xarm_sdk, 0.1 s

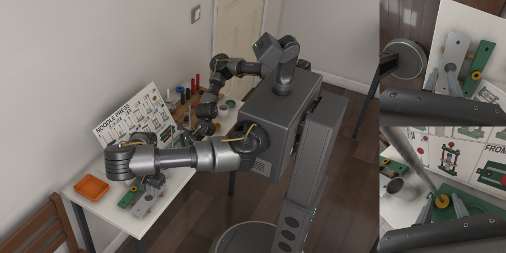R 488 49 32, 55 46 -70, 64 -77 0, 44. L 417 310 70, 0 0 -100, 100 4 0, 24. Base. Camera -260 1092 1322, 40 -64 -66, -85 -53 -1
right.set_servo_cartesian([488.0, 49.2, 31.6, 179.7, -45.3, 40.3])
right.set_gripper_position(339)
left.set_servo_cartesian([416.6, 310.5, 70.4, -180.0, 0.1, 92.0])
left.set_gripper_position(189)
base.move(0.0, 0.0, 0.0)

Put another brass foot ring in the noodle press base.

right.set_servo_cartesian([484.1, 47.4, 36.0, 179.7, -45.3, 40.3])
right.set_gripper_position(340)
left.set_servo_cartesian([416.6, 310.3, 70.5, -180.0, 0.0, 92.0])
